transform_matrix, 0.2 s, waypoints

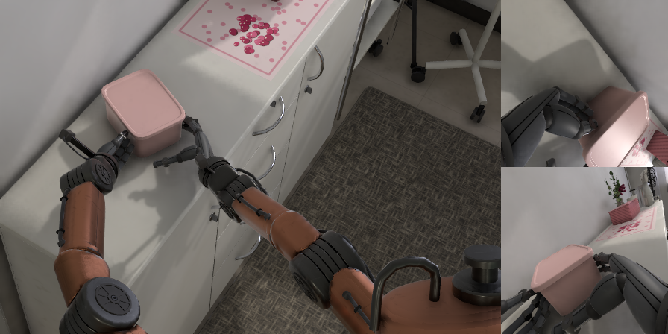R 755 140 40, 50 83 -25, 86 -52 0, 81, tips 13 -22 97, 17 106 94, 3 105 97, -11 101 96. L 771 223 49, 75 -66 -4, -17 -24 96, 7, tips 13 -30 104, 18 -50 105, 3 -50 105, -10 -50 101. Camera -241 346 1365, 55 -22 -81, -26 -96 8
right matrix: 0.126 0.857 0.500 0.755 0.210 -0.516 0.831 0.140 0.970 0.001 -0.245 0.040; gripper: 0.081; thumb: 0.013 -0.022 0.097; index: 0.017 0.106 0.094; middle: 0.003 0.105 0.097; ring: -0.011 0.101 0.096
left matrix: 0.635 -0.166 0.754 0.771 0.715 -0.245 -0.655 0.223 0.293 0.955 -0.037 0.049; gripper: 0.007; thumb: 0.013 -0.030 0.104; index: 0.018 -0.050 0.105; middle: 0.003 -0.050 0.105; ring: -0.010 -0.050 0.101

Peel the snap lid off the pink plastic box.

right matrix: 0.116 0.870 0.480 0.751 0.213 -0.494 0.843 0.152 0.970 0.004 -0.243 0.041; thumb: 0.013 -0.021 0.097; index: 0.018 0.088 0.102; middle: 0.004 0.093 0.101
left matrix: 0.639 -0.167 0.750 0.774 0.713 -0.235 -0.660 0.210 0.287 0.958 -0.031 0.051; gripper: 0.014; thumb: 0.012 -0.025 0.104; index: 0.018 -0.053 0.105; middle: 0.003 -0.053 0.105; ring: -0.011 -0.056 0.103
